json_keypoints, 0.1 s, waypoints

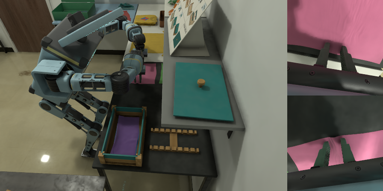R 445 80 14, 0 -1 -100, -100 -7 0, 26. L 432 298 14, 0 1 -100, -100 -7 0, 26. Base. Camera 658 -975 910, -12 71 -70, 99 14 -3
{"right": {"points": [445.0, 81.1, 133.5, 468.2, 81.7, 13.6, 422.4, 78.6, 13.5]}, "left": {"points": [432.2, 296.7, 133.5, 409.7, 296.9, 13.4, 455.3, 300.0, 13.6]}, "base": [0.0, 0.0, 0.000]}

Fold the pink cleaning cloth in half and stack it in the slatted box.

{"right": {"points": [445.5, 80.2, 129.7, 465.6, 81.3, 9.6, 424.8, 78.4, 9.7]}, "left": {"points": [432.4, 297.9, 130.6, 412.4, 297.5, 10.5, 453.0, 300.0, 10.6]}, "base": [0.6, -0.2, 0.000]}
